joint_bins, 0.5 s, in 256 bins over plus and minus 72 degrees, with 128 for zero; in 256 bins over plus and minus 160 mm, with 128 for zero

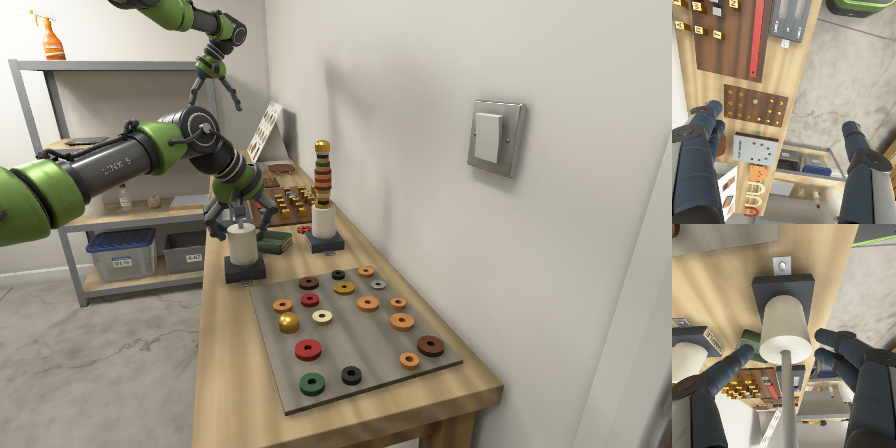R joints -38 5 97 -14 -57 -126, 492 120 100, 4 41 -91, -100 9 -1, 65, tips 0 -41 142, 12 40 143, -12 41 143. L joints 43 76 10 -29 -115 -48, 533 707 297, 0 0 -100, -100 0 0, 126, tips 0 75 145, 12 -74 147, -12 -74 147. Torso joints 780. Base. Camera 385 -601 383, 37 86 -36, 92 -40 0

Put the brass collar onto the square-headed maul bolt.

149 128 125 141 133 110 132 128 128 128 128 128 128 128 128 128 128 126 132 128 126 127 255 128 128 128 128 128 128 128 128 128 128 128 128 128
